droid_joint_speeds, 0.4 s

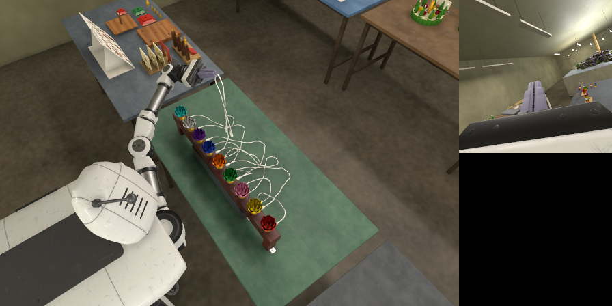R joints -81 105 86 46 -29 90 86, 701 374 1419, 44 -83 35, -84 -52 -16, 1. Torso joints 680. Base. Camera 213 -451 2248, 32 47 -82, 81 -58 -2

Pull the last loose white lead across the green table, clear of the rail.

[0.06, 0.03, 0.03, 0.05, 0.00, -0.04, -0.04, 1.00, 0.002, 0.000, 0.000, 0.000]
